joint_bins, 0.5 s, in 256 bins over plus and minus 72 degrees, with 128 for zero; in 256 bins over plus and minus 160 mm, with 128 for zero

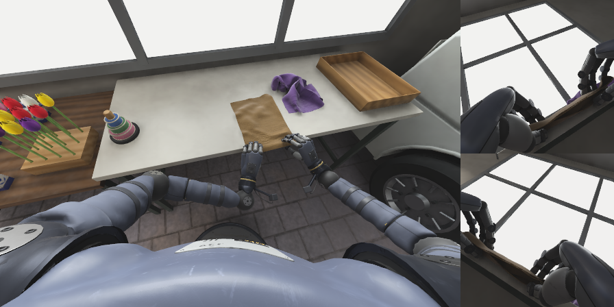R joints 10 51 -46 85 27 48 20, 521 -209 1, 69 64 -34, 25 23 94, 10, tips 15 34 125, 21 61 125, 4 59 126, -13 57 122, -28 51 109. L joints 38 8 -102 86 -71 -88 109, 486 -90 2, 93 -16 -34, -34 6 -94, 8, tips 15 -34 125, 21 -58 126, 4 -57 126, -13 -56 122, -28 -53 109. Torso joints 619. Base. Head 3 58. Camera 118 4 536, 53 3 -85, 6 -100 0

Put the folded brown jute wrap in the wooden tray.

127 136 131 141 132 116 128 0 128 132 128 128 123 128 129 127 128 129 123 128 128 128 128 131 131 131 141 134 129 118 0 128 122 126 128 133 127 128 131 127 128 132 128 129 130 128 128 128 128 128 128 128
